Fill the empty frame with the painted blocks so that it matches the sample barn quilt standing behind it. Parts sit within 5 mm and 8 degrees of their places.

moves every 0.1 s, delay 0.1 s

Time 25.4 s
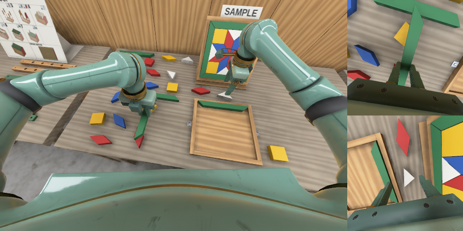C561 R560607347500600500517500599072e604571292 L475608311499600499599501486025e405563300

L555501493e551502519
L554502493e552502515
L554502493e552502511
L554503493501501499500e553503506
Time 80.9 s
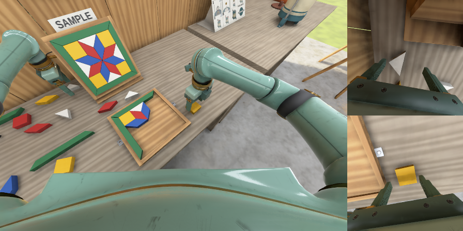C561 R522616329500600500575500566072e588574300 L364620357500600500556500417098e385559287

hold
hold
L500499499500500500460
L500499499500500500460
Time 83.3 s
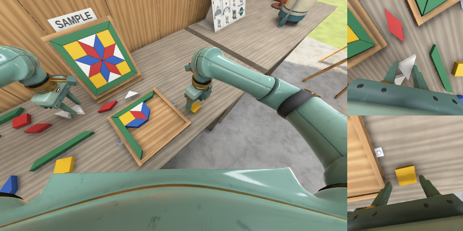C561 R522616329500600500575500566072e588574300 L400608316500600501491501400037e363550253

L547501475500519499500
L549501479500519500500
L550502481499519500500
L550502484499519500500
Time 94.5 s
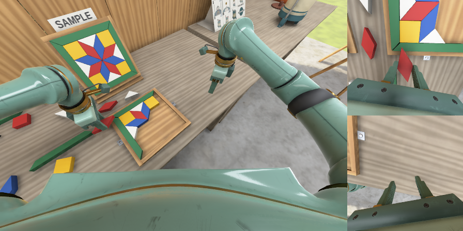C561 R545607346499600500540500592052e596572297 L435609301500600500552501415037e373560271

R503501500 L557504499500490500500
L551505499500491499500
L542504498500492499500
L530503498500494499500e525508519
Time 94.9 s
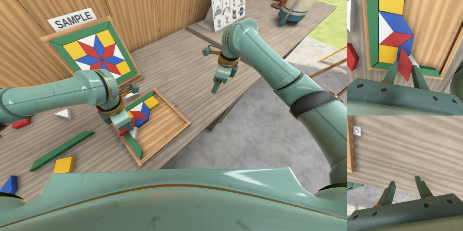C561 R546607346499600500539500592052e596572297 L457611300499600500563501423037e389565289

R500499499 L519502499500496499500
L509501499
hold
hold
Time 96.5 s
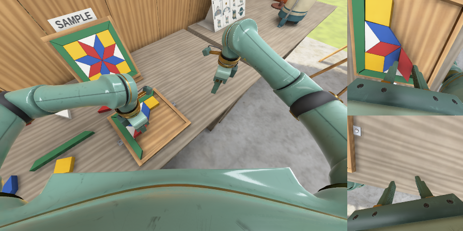C561 R546607346499600500539500592052e596572297 L465614300500600500567500426037e394568292

L499510499
L498509500
L498506500
L498503501
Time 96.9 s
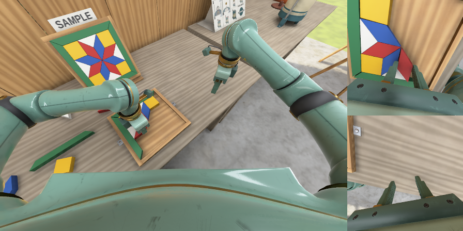C561 R546607346499600500539500592052e596572297 L464618300500600500567500426037e393570290

hold
hold
hold
L500499499500500500510
L500499499500500500509
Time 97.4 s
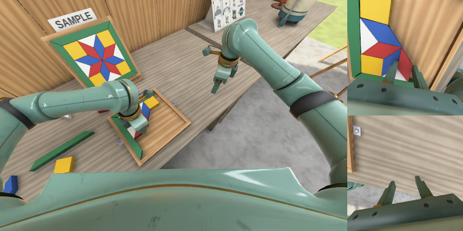C561 R546607346499600500539500592052e596572297 L464618300500600500567500426039e393570289

hold
hold
L500494500
L500484500
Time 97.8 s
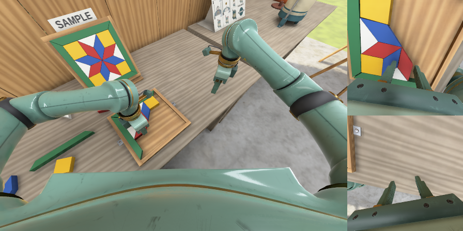C561 R546607346499600500539500592052e596572297 L464617300500600500567500426046e393570290

L497481501500503500526
L491486502500507500500
L484492504500512500500
L479493506500516500500e484499486
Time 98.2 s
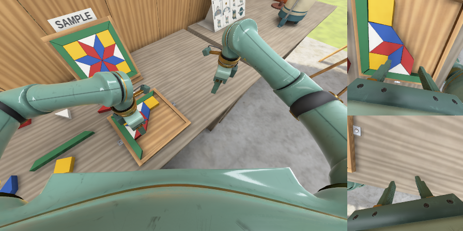C561 R546607346499600500539500592052e596572297 L461611301500600500560500420072e390565289

L476493506500518500500
L475494506500519500500
L476496507500519501500
L476498507500519501500
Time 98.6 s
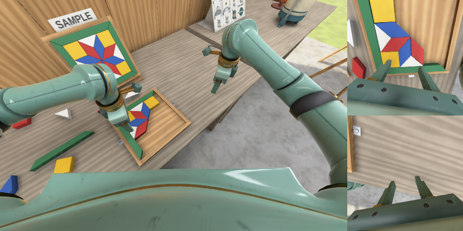C561 R546607347499600500539500592052e596572297 L450609304500600500536500407072e382564282

L476499507500519500500
L475500507500519500500
L475501507500519500500
L475502507500519500500
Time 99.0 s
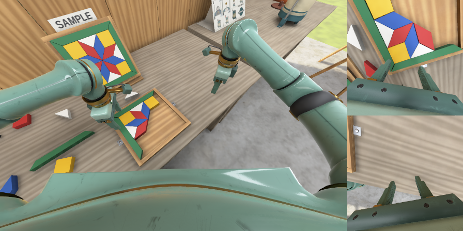C561 R546607347499600500539500592052e596572297 L440609307500600500508500400072e376564275

L475504507501519500500e490503481
L475505507501519501500e491504482
L476507507500519501500
L476508507500519500500
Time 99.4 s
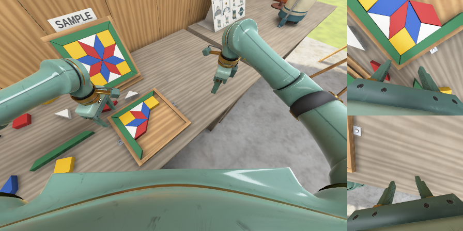C561 R546607347499600500539500592052e596572297 L430611310500600500481500402072e372565267

L477509506500517500500
L480508505501515500500
L485506504501512500500
L490504503500508500500
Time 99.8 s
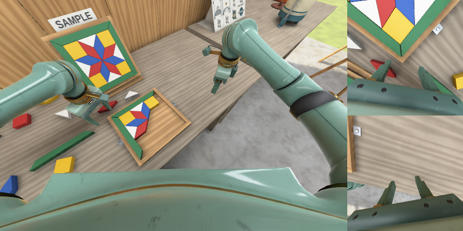C561 R546607347499600500539500592052e596572297 L421615313501600500459500409072e370565262

L494503502500505501500
hold
hold
L500499499
hold
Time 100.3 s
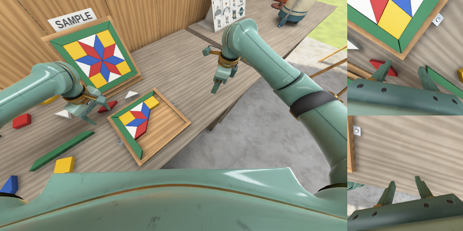C561 R546607346499600500539500592052e596572297 L420615313500600500455500411072e370565261

B500499502
B502497510
B504494523
B506491536
B508488547
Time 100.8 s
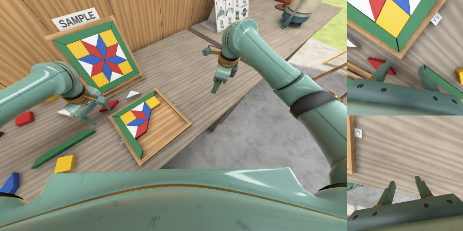C561 R546607346499600500539500592052e595572299 L420615313500600500455500410072e370565259

B509486557
B511484565
B512482572
B513480577
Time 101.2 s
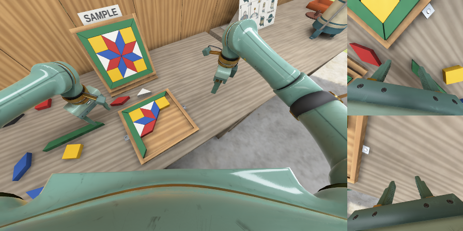C561 R546607347499600500539500592052e595572301 L420615313500600500456500410072e370565258

B514480580
B514480580
B514480579
B513481575
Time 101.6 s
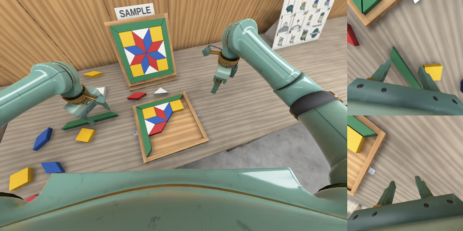C561 R546607346499600500539500592052e595572301 L420615313500600500456500410072e370565258

B512483569
B510485561
B509487552
B507489541
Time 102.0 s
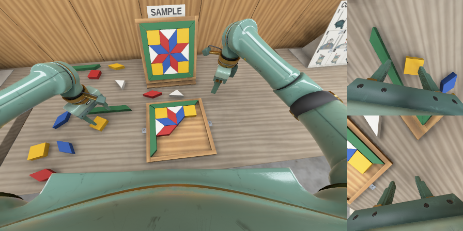C561 R546607346499600500539500592052e595572299 L420615313500600500456500410072e370565259

B505492529
B502496516
hold
hold
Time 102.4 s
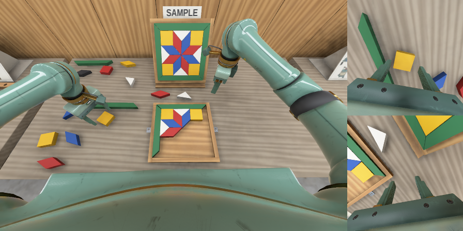C561 R546607346499600500539500592052e596572297 L420615313500600500456500410072e370565261

hold
hold
L502506502500501500500
L504512504500502500500
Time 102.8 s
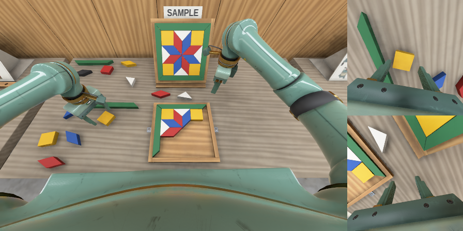C561 R546607346499600500539500592052e596572297 L420615313500600500455500410072e370566261

L503514503
L501511501
L500507499
hold
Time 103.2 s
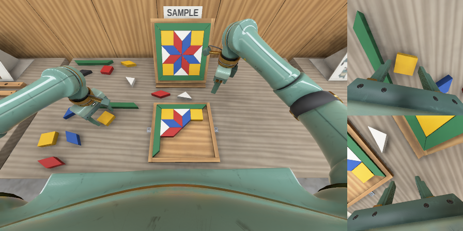C561 R546607346499600500539500592052e596572297 L420621314500600500454500411072e371569262

hold
hold
L500500500500500500460
L500500500500500500460
L500500500500500500460
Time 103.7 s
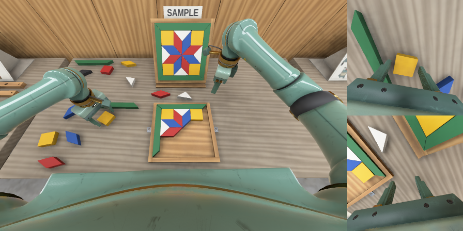C561 R546607347499600500539500592052e596572297 L421621314500600500454500411054e371569262

L500499499500500500490
L500493499500500500490
L500482499500500500490
L505476498500502500500
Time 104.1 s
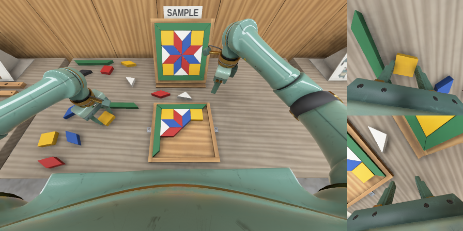C561 R546607346499600500539500592052e596572297 L421619314500600500454500411053e371567262

L515478494500506500500
L528483488500512500500
L537487484500517500500
L543490482500519500500
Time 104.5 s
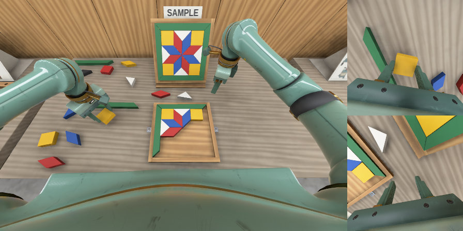C561 R546607346499600500539500592052e596572297 L429611311500600500444500417053e373566268

L545493481499519500500
L545495481499520500500
L545497481500520499500e528511529
L545498481500520499500e532512529
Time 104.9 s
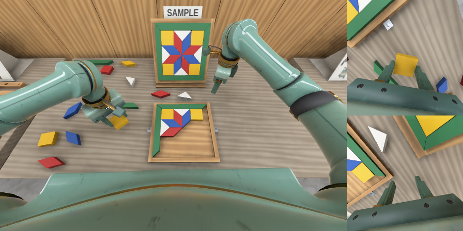C561 R546607346499600500539500592052e596572297 L447608303499600500422500437053e383569280

L545499481500519500500e536510530
L545500481500519500500
L545502481500520499500
L544503481500520499500
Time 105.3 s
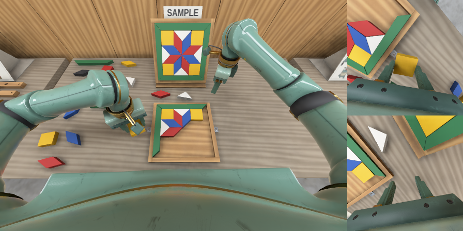C561 R546607347499600500539500592052e596572297 L466609296499600501408500461053e399573293

L544504482500519499500
L542505483500518500500e546512514
L537505484500516500500e541511509
L528504487500512499500e530504507
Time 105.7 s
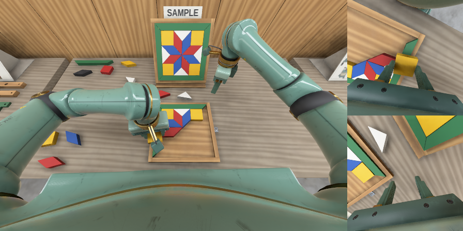C561 R546607347499600500539500592052e596572297 L484611288499600500401499488053e418576299

L519503492500508499500e519499506
L510502495500505499500e510499503
L504500498
hold
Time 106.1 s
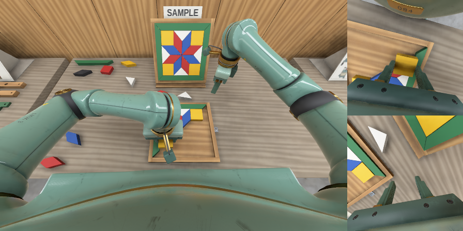C561 R546607346499600500539500592052e596572297 L491612285500600501400500499053e424576301

hold
hold
hold
L502503498
L503506496
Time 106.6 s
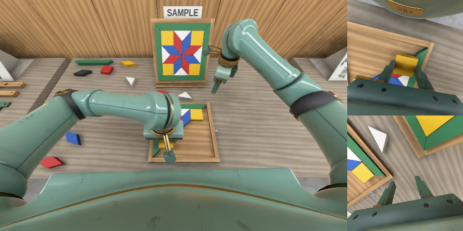C561 R546607346499600500539500592052e596572297 L492612285500600501400500499053e424576301

L502509496
L500510498
L499509500
L499507502500500500500
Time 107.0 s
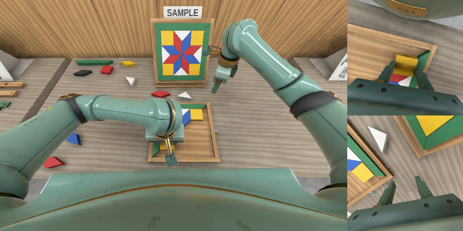C561 R546607346499600500539500592052e596572297 L492616284500600501400500499053e424580299

L499505502
L499503501
L499501500
hold
